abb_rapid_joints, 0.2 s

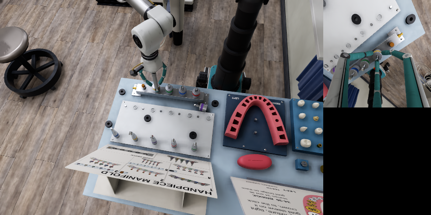R joints 36 70 -56 126 66 -85 -152, 424 -344 61, 0 0 -100, -92 -40 0, 29, tips 0 -21 199, 19 11 199, -18 11 200. Torso joints 491. Base. Camera 905 -146 868, -42 -17 -89, -22 97 -8
MoveAbsJ [35.6,70.1,-55.6,125.9,65.9,-85.4,-152.0], vmax, fine, tool0;
g_MoveTo 29.5;
Set_thumb [0.0,-20.6,199.1];
Set_index [18.7,10.8,199.3];
Set_middle [-18.4,10.6,199.9];
Set_torso [491.3];
Set_base [0.0,0.0,0.0];

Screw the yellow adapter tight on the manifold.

MoveAbsJ [35.7,70.0,-56.0,125.5,65.8,-84.9,-157.1], vmax, fine, tool0;
g_MoveTo 25.5;
Set_thumb [0.0,-16.6,199.1];
Set_index [19.7,11.8,199.3];
Set_middle [-18.4,10.6,198.9];
Set_base [0.0,0.1,0.0];
